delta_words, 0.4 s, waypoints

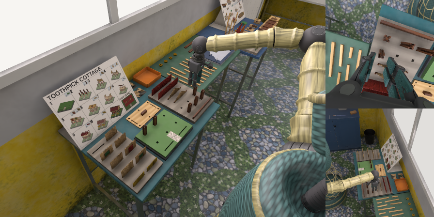R 206 771 958, 0 100 0, -60 0 -80, 32. Camera 890, 2 72 69, 100 -3 0

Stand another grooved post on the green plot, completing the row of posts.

R down 43
